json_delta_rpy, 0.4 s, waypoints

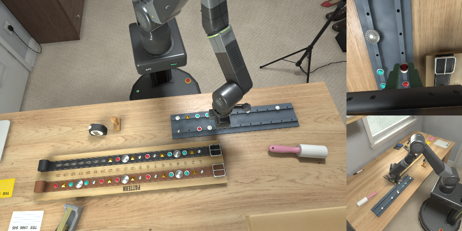R 539 171 72, 0 0 -100, 99 -12 0, 17. Base. Camera 870 -47 928, -43 5 -90, 21 98 -5

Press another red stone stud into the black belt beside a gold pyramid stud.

{"arm": {"position": {"x": 7.9, "y": -98.4, "z": 17.7}, "rotation": {"roll": -0.1, "pitch": 0.1, "yaw": 0.0}, "grip": 0.00}, "base": {"forward": -0.1, "left": 0.2, "turn_left": 0.0}}
